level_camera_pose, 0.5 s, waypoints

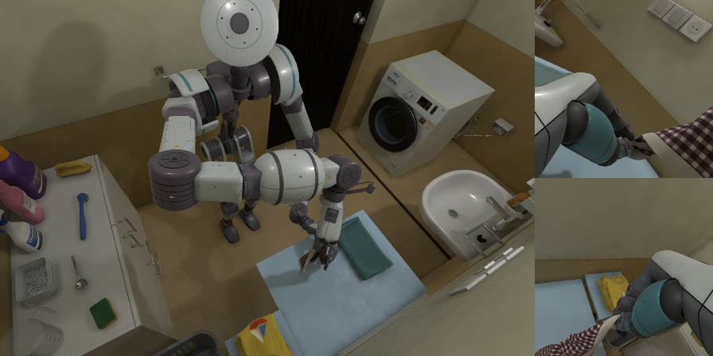R 231 828 339, -2 100 -1, -30 -1 -95, 0, tips 20 52 154, 31 63 155, 6 62 154. L 339 1160 393, 2 13 -99, -99 14 0, 0, tips 20 -46 154, 29 -63 155, 6 -60 154. Base. Camera 2055, 5 82 57, 100 -6 0
R558707335498600499470499405000t500500500i500500500m500500500 L585790348502513401401514500000t500500500i500500500m500500500 B500500500

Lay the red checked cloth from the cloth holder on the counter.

R562707337498600499470499405000t505529487i497479491m501492496 L583790347502513401401514500000t504471488i499520491m501508495
